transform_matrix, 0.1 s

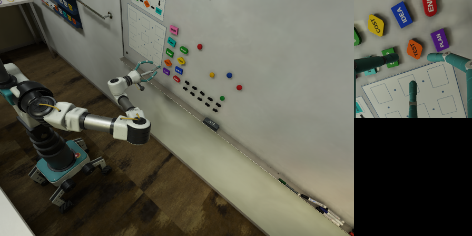R 688 -256 1083, 99 -10 0, 8 76 -64, 60, tips 0 -36 199, 31 18 200, -32 18 199. Base. Camera -44 -821 1819, 56 24 -79, 60 -78 19
matrix: -0.064 0.077 0.995 0.688 -0.639 0.762 -0.100 -0.256 -0.766 -0.643 0.000 1.083; gripper: 0.060; thumb: 0.000 -0.036 0.199; index: 0.031 0.018 0.200; middle: -0.032 0.018 0.199
base: 0.000 0.000 0.000

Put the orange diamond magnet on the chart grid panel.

matrix: -0.090 0.089 0.992 0.691 -0.692 0.711 -0.126 -0.257 -0.716 -0.698 -0.002 1.082; gripper: 0.063; thumb: 0.000 -0.038 0.199; index: 0.033 0.019 0.200; middle: -0.034 0.019 0.199
